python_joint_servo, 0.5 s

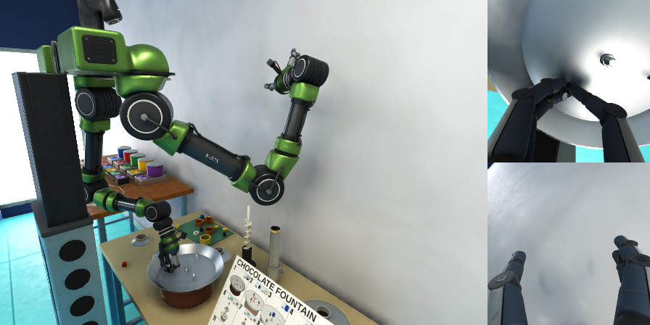R joints 32 51 116 102 -108 24, 566 -245 860, 62 73 29, 33 -58 75, 126, tips 0 -75 146, 12 74 147, -12 74 147. L joints -64 -22 113 13 -58 157, 194 -46 110, -1 8 -100, 13 -99 -8, 6, tips 0 12 145, 12 -11 146, -12 -11 146. Torso joints 709. Base. Camera -207 -907 810, 65 71 -28, 74 -67 2
right.servo_j([0.551, 0.887, 2.019, 1.776, -1.885, 0.424])
right.gripper.move(0.126)
right.move_thumb(0.000, -0.075, 0.146)
right.move_index(0.012, 0.074, 0.147)
right.move_middle(-0.012, 0.074, 0.147)
left.servo_j([-1.115, -0.383, 1.973, 0.220, -1.004, 2.747])
left.gripper.move(0.006)
left.move_thumb(0.000, 0.012, 0.145)
left.move_index(0.012, -0.011, 0.146)
left.move_middle(-0.012, -0.011, 0.146)
torso.move(0.709)
base.move(0.000, 0.000, 0.000)

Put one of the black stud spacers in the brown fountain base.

left.servo_j([-1.112, -0.384, 1.988, 0.220, -1.018, 2.747])
left.gripper.move(0.025)
left.move_thumb(0.000, 0.023, 0.145)
left.move_index(0.012, -0.022, 0.147)
left.move_middle(-0.012, -0.022, 0.147)
